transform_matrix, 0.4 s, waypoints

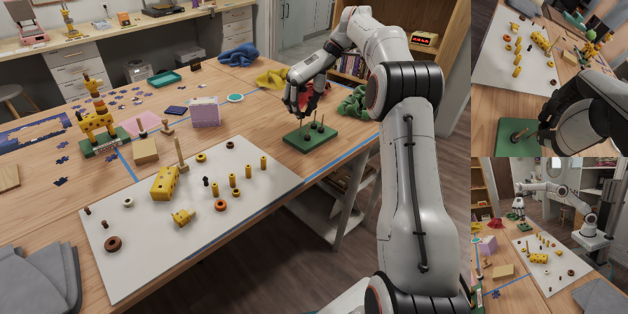R 633 -283 120, 0 4 -100, 38 93 4, 12, tips 21 47 177, 34 80 178, 9 80 178, -14 61 79, -31 59 72. Base. Camera 36 286 586, 69 -36 -63, -50 -86 -7
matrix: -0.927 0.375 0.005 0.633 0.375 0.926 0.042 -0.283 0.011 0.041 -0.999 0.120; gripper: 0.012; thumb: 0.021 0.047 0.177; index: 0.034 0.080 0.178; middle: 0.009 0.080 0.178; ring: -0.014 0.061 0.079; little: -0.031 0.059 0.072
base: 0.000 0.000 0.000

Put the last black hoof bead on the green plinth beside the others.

matrix: -0.927 0.376 0.003 0.634 0.375 0.926 0.044 -0.283 0.013 0.042 -0.999 0.085; gripper: 0.000; thumb: 0.024 0.063 0.173; index: 0.032 0.070 0.175; middle: 0.008 0.073 0.175; ring: -0.014 0.062 0.079; little: -0.030 0.059 0.073
